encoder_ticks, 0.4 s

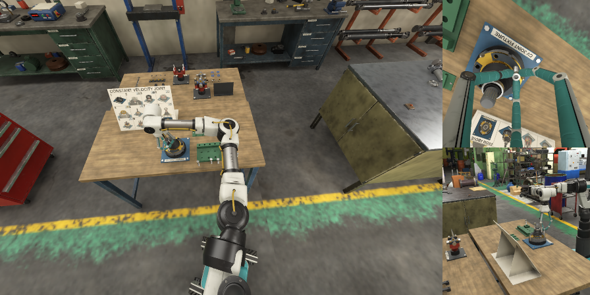R joints 97 80 -86 99 90 -96 -2, 519 -564 120, 4 -1 -100, 93 36 3, 10, tips 0 -12 198, 10 6 198, -10 6 198. Torso joints 312. Base. Head -76 56. Camera 51 -81 985, 13 -54 -83, -97 -24 0
3156,2954,1068,3170,3071,961,2021,10,0,-12,198,10,6,198,-10,6,198,312,0,0,2048,1184,2685

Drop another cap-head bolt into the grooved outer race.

3142,2956,1063,3173,3066,979,2022,8,0,4,192,-12,-8,188,13,-6,187,312,0,0,2048,1184,2685
